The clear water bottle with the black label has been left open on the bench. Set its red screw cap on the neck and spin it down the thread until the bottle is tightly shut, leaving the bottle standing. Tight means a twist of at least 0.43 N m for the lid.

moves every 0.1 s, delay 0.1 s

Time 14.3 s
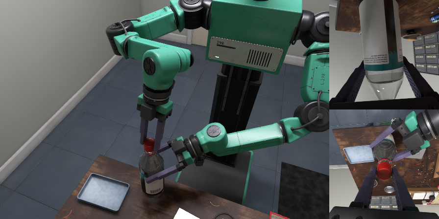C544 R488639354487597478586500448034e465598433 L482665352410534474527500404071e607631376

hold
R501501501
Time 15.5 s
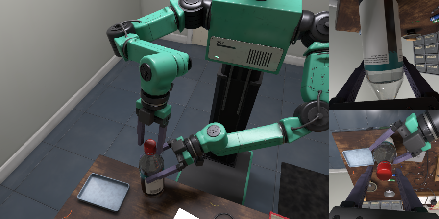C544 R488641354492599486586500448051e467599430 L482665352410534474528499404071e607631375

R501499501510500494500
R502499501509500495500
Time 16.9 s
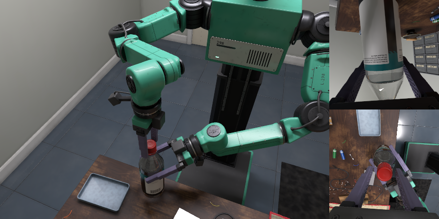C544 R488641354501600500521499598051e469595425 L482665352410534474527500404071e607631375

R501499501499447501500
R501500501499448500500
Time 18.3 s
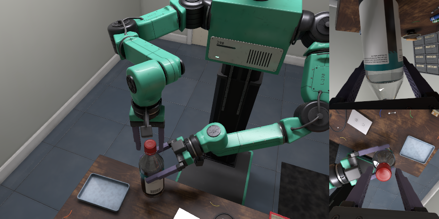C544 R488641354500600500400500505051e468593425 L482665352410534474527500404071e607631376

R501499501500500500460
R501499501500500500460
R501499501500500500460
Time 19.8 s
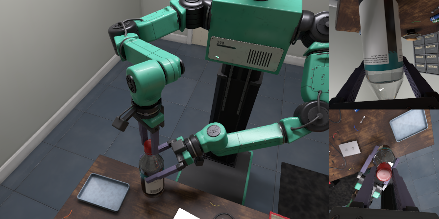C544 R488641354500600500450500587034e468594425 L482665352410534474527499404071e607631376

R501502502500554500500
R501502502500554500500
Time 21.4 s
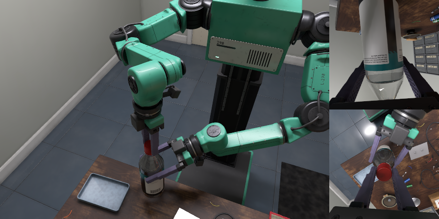C544 R488641354500600500537500407034e470599424 L482665352410534474527500404071e607631376

R501502501500553500500e499494499
R501502501500551500500
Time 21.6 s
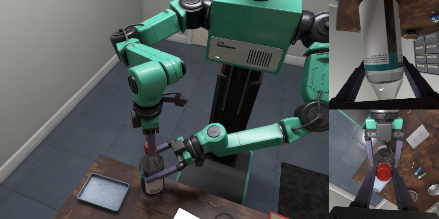C544 R488641354500600500499500400034e469598424 L482665352409534476525500403071e607631375

R501501500500545500500e500498500
R501501500500537500500
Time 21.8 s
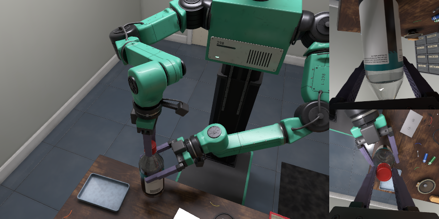C544 R488642354500600500465500406034e469597424 L482665352409534477525500403071e607631375

R501501501500525500500
R501501501500513500500
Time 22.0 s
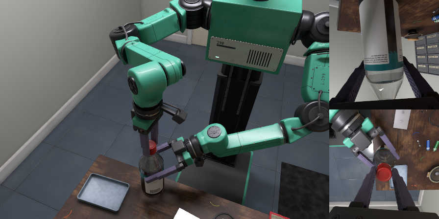C544 R488642354500600500444500417034e469597424 L482665352409534476525500403071e607631375

hold
hold
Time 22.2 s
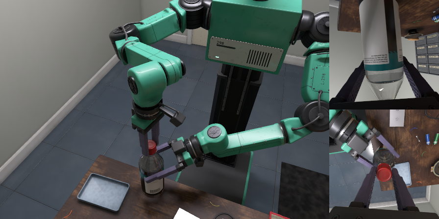C544 R488642354500600500441500420034e469598424 L482665352409534476525500403071e607631375

R501501501500503500540 L501499499500497500510
R501501501500503500540
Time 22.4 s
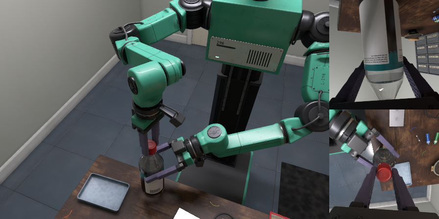C544 R488642354500600500440500420034e469598424 L482665352409534477525500403071e607631375

R501501501500503500540
R501500500500502500532
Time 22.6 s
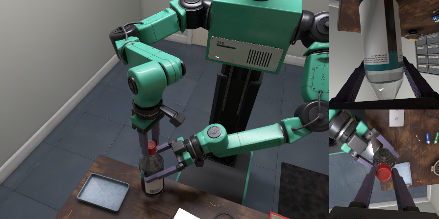C544 R488642354500600500440500420064e469598424 L482665352409534476526500403071e607631375

hold
hold
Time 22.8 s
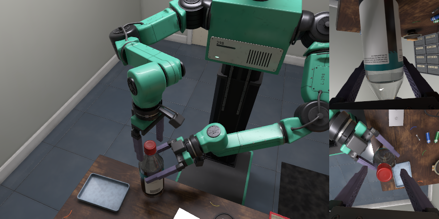C544 R488642354500600500439500421080e470598424 L482665352410534475527500404071e607631375

hold
hold
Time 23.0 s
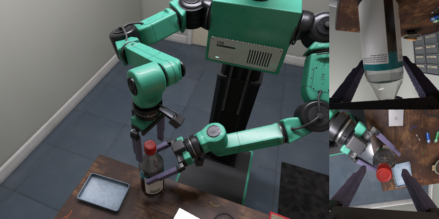C544 R488642354500600500439500421080e470598424 L482665352410534474527500404080e607631375

R501497501 L503498502
R501486502499497500500 L511495504
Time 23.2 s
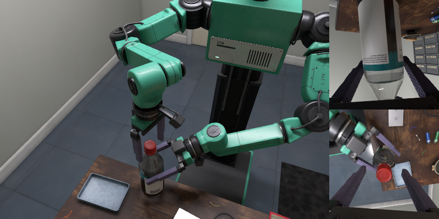C544 R488642354500600500439500421080e470598424 L482665352410534474527500404080e608631375

R502473505499493500500e497485501 L521491506
R502467515500490500500e492474508 L532487509
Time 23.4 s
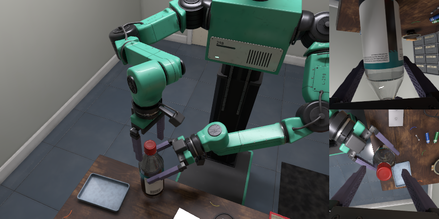C544 R488638354500600500441500419080e469595425 L485664353410534474528500404080e612629373

R502467525501489501500e488471516 L539484512
R502474534501488500500e488477524 L540484513e521494497
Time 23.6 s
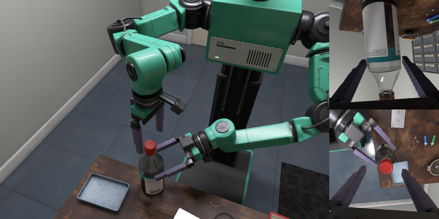C544 R488631358500600499448499414080e466588429 L493661355410534474528500404080e621627372

R502483538501489500500 L537485512
R501490535501491500500 L532487510
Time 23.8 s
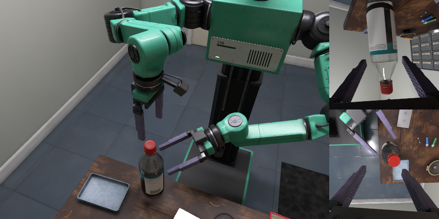C544 R489626366499600499456499410080e463585435 L501658358410534474528500404080e629625372

R500494527501493499500 L525490508
R501497515501496499500 L514495504
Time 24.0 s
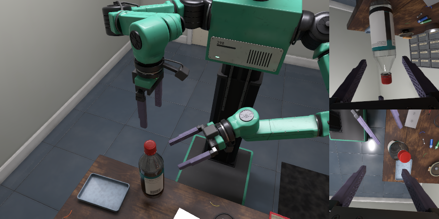C544 R489624373499600499462499407080e462585440 L508655360410534474528500404080e635623373

R501499505 L505498501
R500500501
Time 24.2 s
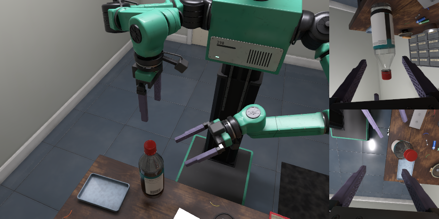C544 R489623375500600499464499407080e461585441 L510654360410534474528500404080e636622373

L500499500
hold
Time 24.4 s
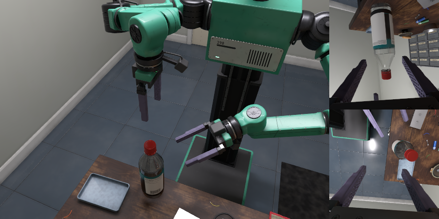C544 R489624375500600500464500407080e461585441 L510654360410534474528500404080e636622373

hold
R502499502
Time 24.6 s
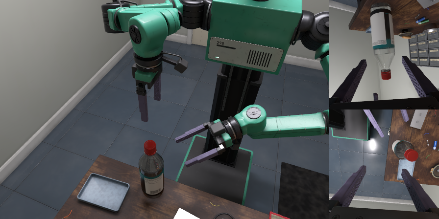C544 R489624375500600500464500407080e461585441 L510654360410534474527500404080e636622373

hold
hold
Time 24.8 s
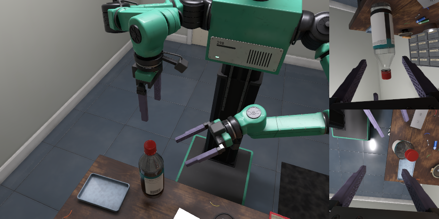C544 R489623375500600500464500407080e461585441 L510654360410534474527500404080e636622373

hold
hold
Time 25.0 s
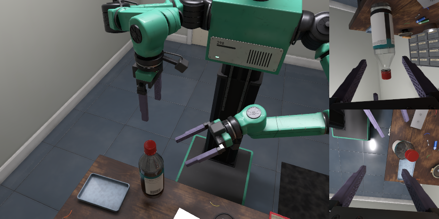C544 R489623375500600500464500407080e461585441 L510654360410534474527500404080e636622373

hold
hold
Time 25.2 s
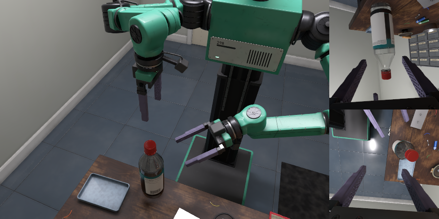C544 R489623375500600500464500407080e461585441 L510654360410534474527500404080e636622373

hold
hold
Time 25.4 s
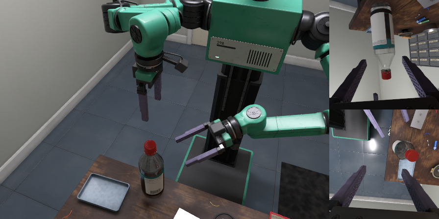C544 R489623375500600500464500407080e461585441 L510654360410534474527500404080e636622373

hold
hold
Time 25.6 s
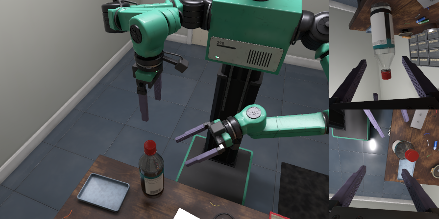C544 R489623375500600500464500407080e461585441 L510654360410534474527500404080e636622373

done
